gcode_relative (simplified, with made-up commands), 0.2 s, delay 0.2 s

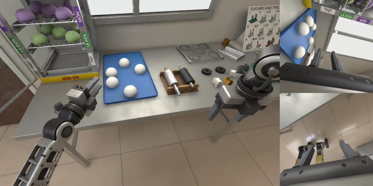R 359 -263 134, 0 0 -100, 0 -100 0, 79. L 479 193 150, 97 -26 1, -1 0 100, 30. Base. Head 3 47. Camera 119 3 490, 68 4 -73, 5 -100 0

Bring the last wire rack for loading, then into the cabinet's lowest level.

M100 (base) -20.8 0.7 -4.7
